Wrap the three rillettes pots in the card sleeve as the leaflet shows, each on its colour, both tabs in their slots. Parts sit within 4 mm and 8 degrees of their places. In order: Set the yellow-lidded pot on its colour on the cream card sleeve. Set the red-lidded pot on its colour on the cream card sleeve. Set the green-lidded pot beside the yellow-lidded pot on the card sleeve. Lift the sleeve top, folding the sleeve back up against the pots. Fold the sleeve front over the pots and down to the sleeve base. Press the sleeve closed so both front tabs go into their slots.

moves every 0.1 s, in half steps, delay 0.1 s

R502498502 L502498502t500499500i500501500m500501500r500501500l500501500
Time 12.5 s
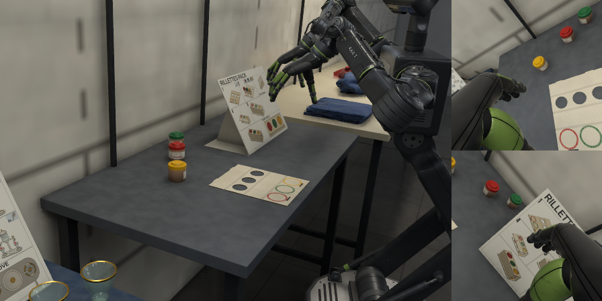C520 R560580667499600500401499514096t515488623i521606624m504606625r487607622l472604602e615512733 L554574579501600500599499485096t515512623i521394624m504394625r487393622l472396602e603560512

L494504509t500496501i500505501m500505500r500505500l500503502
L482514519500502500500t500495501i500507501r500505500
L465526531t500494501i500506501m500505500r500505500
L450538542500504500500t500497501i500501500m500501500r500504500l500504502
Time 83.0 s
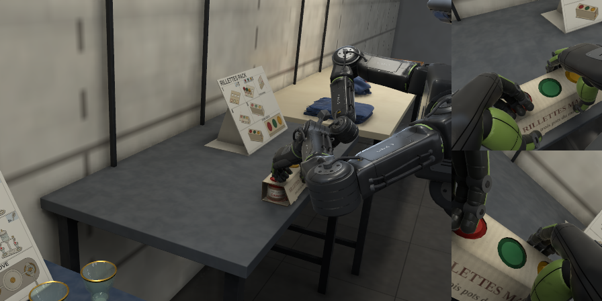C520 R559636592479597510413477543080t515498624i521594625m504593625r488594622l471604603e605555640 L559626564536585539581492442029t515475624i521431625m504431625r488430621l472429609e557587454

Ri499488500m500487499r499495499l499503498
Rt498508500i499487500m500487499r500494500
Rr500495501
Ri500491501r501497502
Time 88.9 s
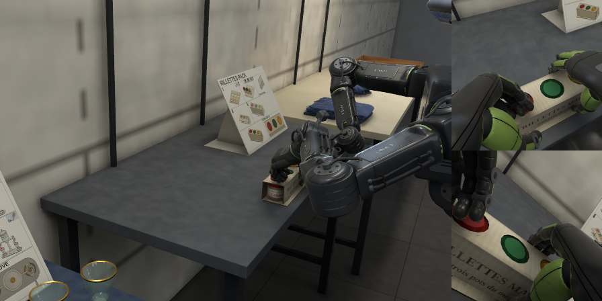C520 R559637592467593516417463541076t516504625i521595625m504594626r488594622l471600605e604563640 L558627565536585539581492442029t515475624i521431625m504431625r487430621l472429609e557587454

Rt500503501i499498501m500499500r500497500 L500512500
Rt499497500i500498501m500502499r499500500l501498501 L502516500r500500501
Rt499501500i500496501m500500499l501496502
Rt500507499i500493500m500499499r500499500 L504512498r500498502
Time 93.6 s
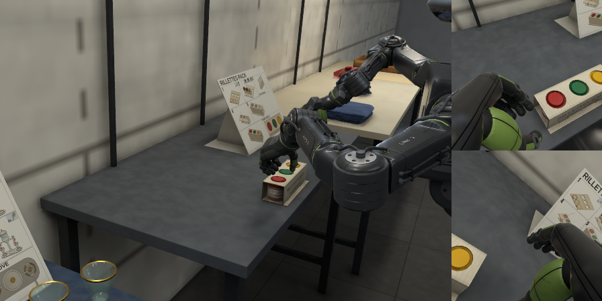C520 R574610619487599506412486545096t515489623i521605625m504604626r487606622l473602604e648546664 L548614546536585539581492441029t515475624i521431625m504431625r488431622l472429609e564575437

done
